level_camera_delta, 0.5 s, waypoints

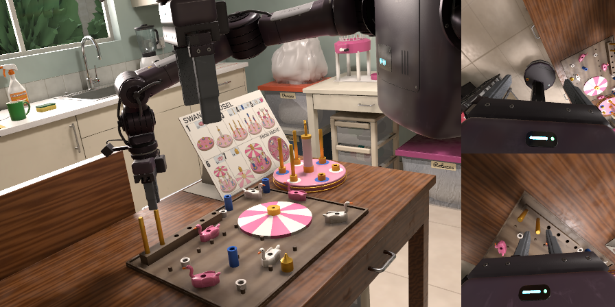R -246 433 1021, 0 100 0, -2 0 100, 32. L -51 108 541, 0 100 0, -26 0 96, 110. Base. Camera 586, -4 31 95, 99 13 0

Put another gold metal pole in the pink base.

R500556500 L500500500 B500500500
